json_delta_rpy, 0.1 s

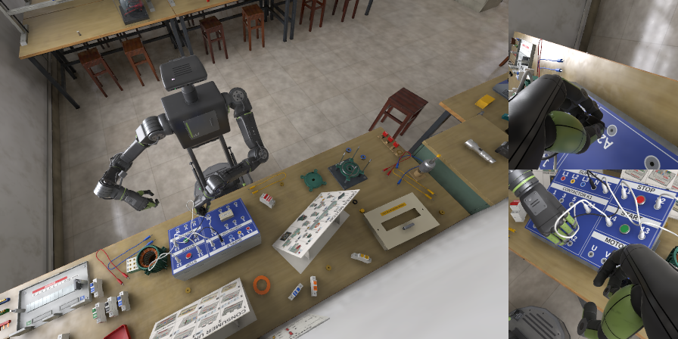R 298 -351 991, -27 55 -79, 95 29 -12, 12, tips 17 28 107, 17 66 108, 7 44 74, -10 40 66, -21 39 59. L 423 -155 885, 37 -6 -93, 46 88 13, 0, tips 16 -45 123, 22 -64 126, 4 -50 124, -12 -51 122, -28 -53 109. Base. Camera 942 -69 2018, -48 18 -86, 43 90 -4

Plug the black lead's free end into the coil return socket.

{"right": {"grip": 0.13}, "left": {"position": {"x": 0.6, "y": 0.3, "z": -1.1}, "rotation": {"roll": 1.1, "pitch": 0.4, "yaw": 0.5}}}
